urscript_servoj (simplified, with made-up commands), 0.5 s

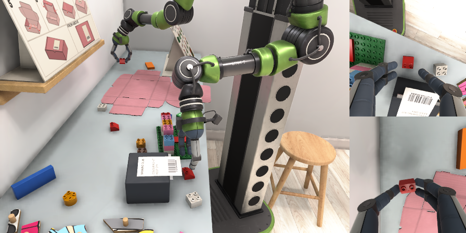R joints 65 12 72 36 -64 115, 346 -644 819, 0 0 -100, -99 17 0, 28, tips 0 -23 145, 12 22 146, -12 22 146. L joints -6 -25 109 -40 -86 -86, 297 269 819, 0 0 -100, 9 100 0, 43, tips 0 31 145, 12 -29 146, -12 -30 146. Torso joints 729. Base. Camera 534 789 1281, -29 -81 -50, -95 32 3
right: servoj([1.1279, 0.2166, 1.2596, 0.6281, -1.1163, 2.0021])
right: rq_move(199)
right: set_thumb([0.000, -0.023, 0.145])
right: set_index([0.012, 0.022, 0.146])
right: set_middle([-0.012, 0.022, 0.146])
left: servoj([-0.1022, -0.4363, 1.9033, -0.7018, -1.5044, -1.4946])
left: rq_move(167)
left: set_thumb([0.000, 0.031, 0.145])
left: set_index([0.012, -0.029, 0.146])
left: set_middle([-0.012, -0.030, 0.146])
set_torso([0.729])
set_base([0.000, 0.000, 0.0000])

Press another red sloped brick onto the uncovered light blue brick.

right: rq_move(228)
right: set_thumb([0.000, -0.020, 0.144])
right: set_index([0.012, 0.018, 0.145])
right: set_middle([-0.012, 0.018, 0.146])
left: servoj([-0.0939, -0.3979, 1.7448, -0.7035, -1.4104, -1.4158])
left: set_index([0.012, -0.030, 0.146])
